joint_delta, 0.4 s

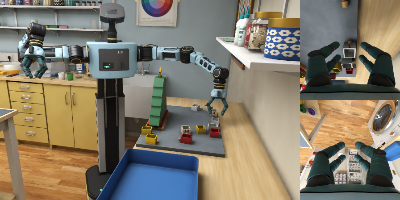R joints 130 93 -100 117 85 -99 -51, 424 -440 1181, 40 -13 -91, 30 95 0, 22, tips 18 -19 131, 19 20 131, -19 19 131, -19 -19 131. L joints 98 59 -119 54 117 -66 -136, 564 501 955, 18 -13 -97, 56 83 0, 48, tips 19 32 131, 19 -32 131, -19 -32 131, -19 32 131. Torso joints 744. Base. Camera 1660 -269 1417, -91 30 -30, 31 95 2

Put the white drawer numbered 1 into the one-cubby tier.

R500500500500500500500501r500500500 L493501500505500508502499t500500500i500500500m500500500r500501500 B500500500
